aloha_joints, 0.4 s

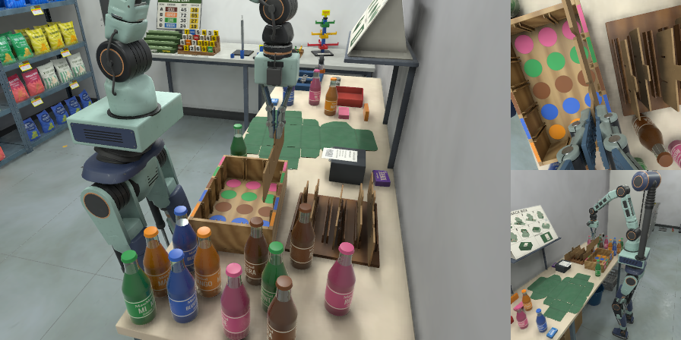R joints 5 16 -2 113 0 51 -100, 456 -52 280, 0 0 -100, 100 5 0, 3. Torso joints 442. Base. Camera 617 -853 655, -22 83 -52, 97 26 0
[0.092, 0.284, -0.033, 1.966, 0.009, 0.887, -1.752, 0.02, 0.442, 0.000, 0.000, 0.000]

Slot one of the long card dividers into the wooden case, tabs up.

[0.110, 0.160, -0.034, 2.276, -0.003, 0.709, -1.779, 0.00, 0.442, 0.000, 0.000, 0.000]
